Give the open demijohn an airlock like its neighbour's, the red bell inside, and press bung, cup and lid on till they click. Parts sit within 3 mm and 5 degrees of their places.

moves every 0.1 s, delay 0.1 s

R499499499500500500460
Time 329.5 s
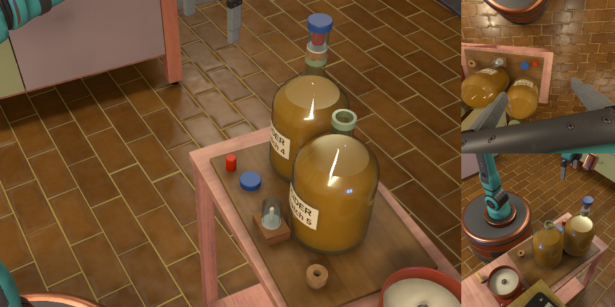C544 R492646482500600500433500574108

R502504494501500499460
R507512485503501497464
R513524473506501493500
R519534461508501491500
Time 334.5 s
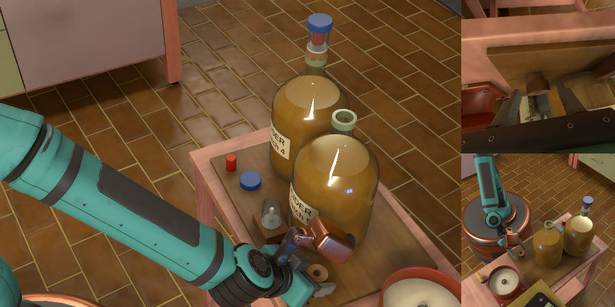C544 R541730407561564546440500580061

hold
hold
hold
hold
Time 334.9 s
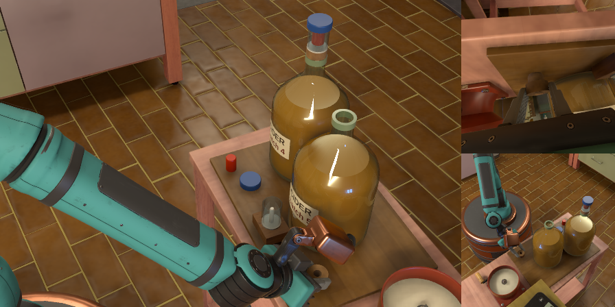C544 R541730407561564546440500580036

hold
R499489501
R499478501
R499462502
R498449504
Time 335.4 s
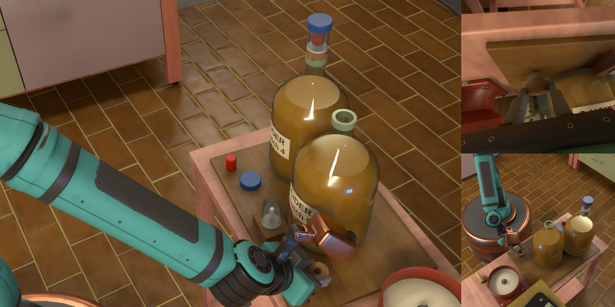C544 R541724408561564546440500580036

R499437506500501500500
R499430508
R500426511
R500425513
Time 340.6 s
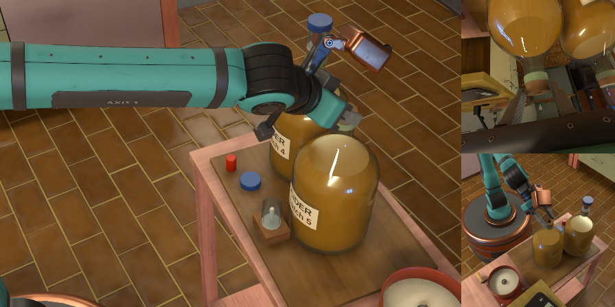C544 R550662442561564546440500580061

hold
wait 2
R493489495
R487481492
R481477489500501499500
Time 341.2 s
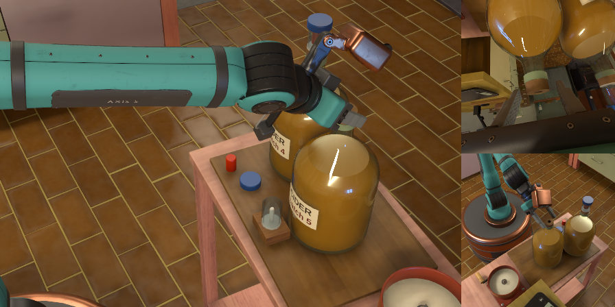C544 R549661442561564546440500580061

R477482490501503499500
R472498493501508499500
R468514497501512499500
R463528499501516498500
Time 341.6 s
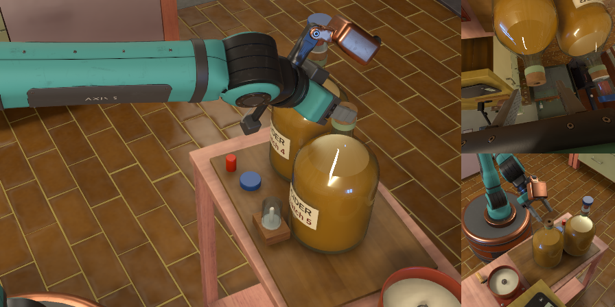C544 R543657439564564544444500583061

R461536500501518498500
R461540501501519498500
R464540501501518498500
R467540501501518498500
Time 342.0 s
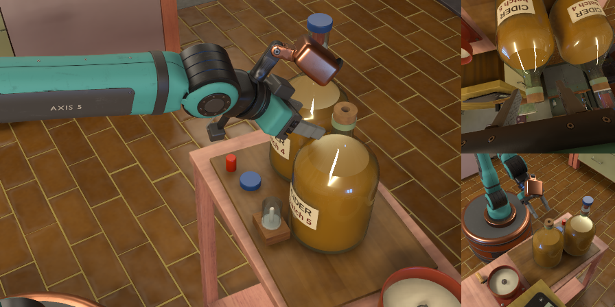C544 R531668439572562531460500592061

R469539501501517498500
R470540501500517498500
R470541502500518498500
R470545502500519498500
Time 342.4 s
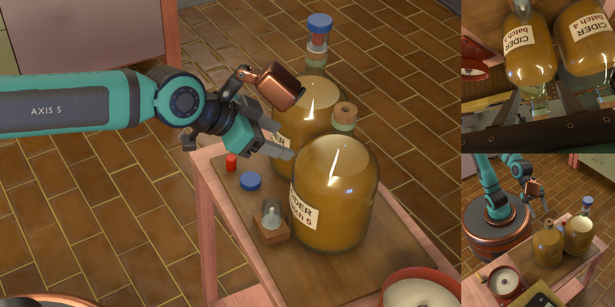C544 R521682439578561516479500598061

R467549502500521498500
R467552502501523497500
R470552502501522497500
R479549501500519497500
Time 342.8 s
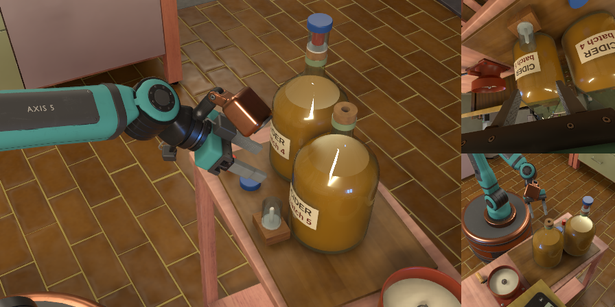C544 R511697440581559499501500600061

R492543500500514498500
R501535498500509499500
R505523498
R504513498
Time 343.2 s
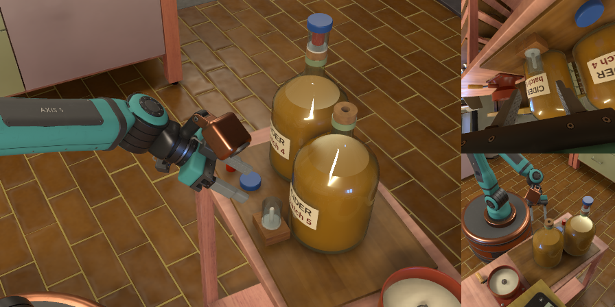C544 R510709440581557489513500599061

R502505498500501500500
hold
hold
hold
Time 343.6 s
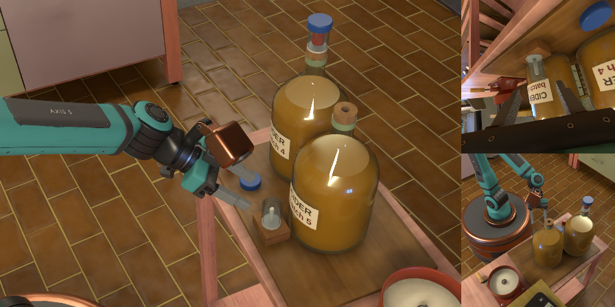C544 R511711440581557488514500599061

R499499500
hold
R501502500
R508509498
R514516497
R518521497
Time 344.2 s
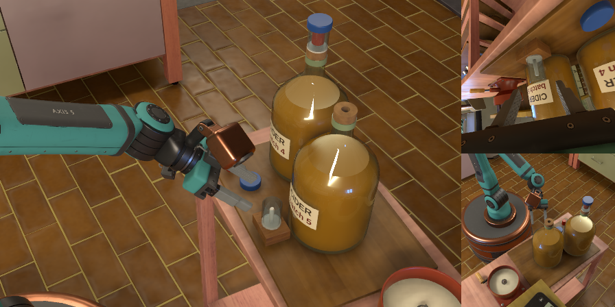C544 R513714440581557488514500599061

R519522497
R518521497
R516519497
R513516497
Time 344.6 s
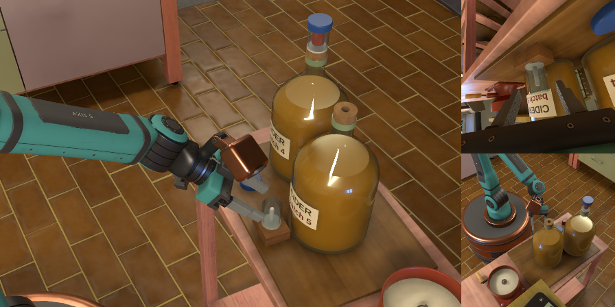C544 R519720439581557488514500599061

R511513498
R508509498
R506506499
R503503499
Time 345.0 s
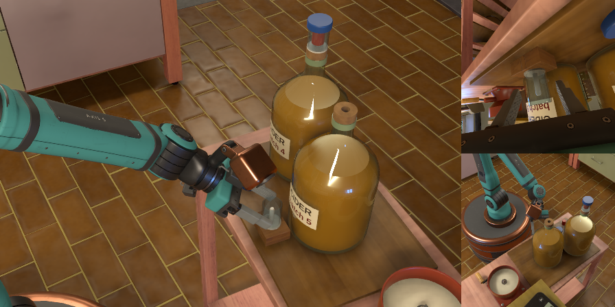C544 R521723438581557488514500599061

hold
hold
R499499499500500500464
hold
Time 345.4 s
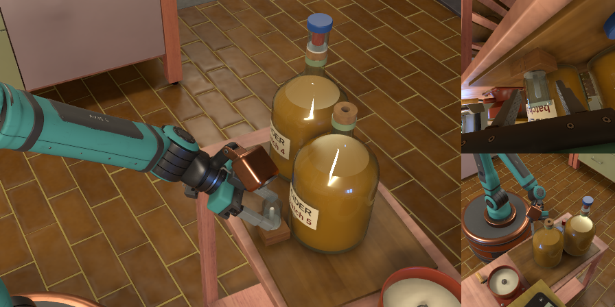C544 R522724438581557488514500599055

hold
hold
R500499500
hold
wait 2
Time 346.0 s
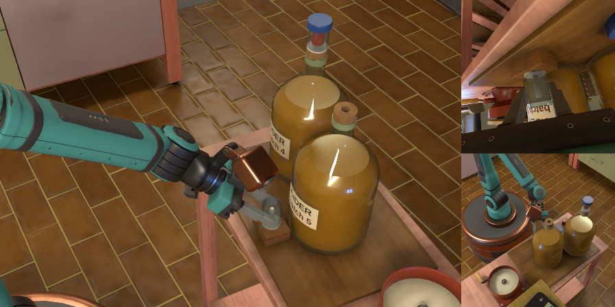C544 R522724438581557488514500599038

R499489499
R499478499
R496461499
R492447499
